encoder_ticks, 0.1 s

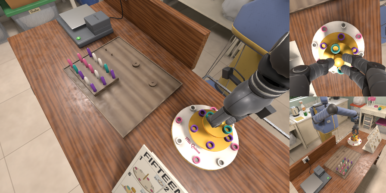R joints 123 3 -113 109 -60 24 22, 613 163 178, 0 0 -100, -99 12 0, 16, tips 0 -19 176, 15 19 177, -15 18 177. Torso joints 575. Camera 898 179 594, -26 -43 -86, -85 52 0
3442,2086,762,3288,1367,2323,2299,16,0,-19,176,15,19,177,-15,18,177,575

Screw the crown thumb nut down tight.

3416,2096,790,3287,1328,2309,2572,1,0,-15,175,15,18,177,-15,17,177,575
